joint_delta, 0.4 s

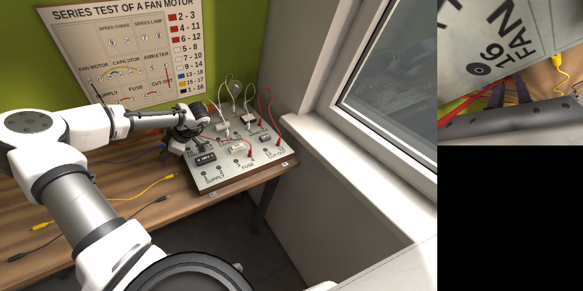R joints -34 105 110 109 -77 -97 35, 736 -3 20, 19 57 -80, -95 31 0, 24. Torso joints 576. Base. Camera 244 -28 566, 63 -24 -74, -35 -94 0

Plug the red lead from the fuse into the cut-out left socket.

R503494506496505501498500 B500500500
